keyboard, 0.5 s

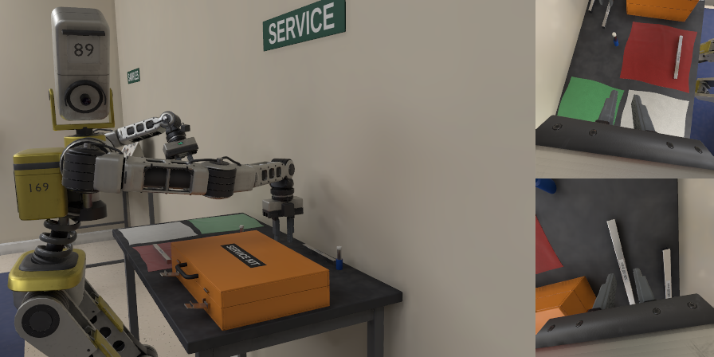R 36 404 1413, 0 100 0, 92 0 40, 31. L -275 239 1685, 35 85 -39, -89 17 -43, 26. Base. Camera 450, 0 16 99, 100 3 0

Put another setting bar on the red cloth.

R> f12 s1 x2
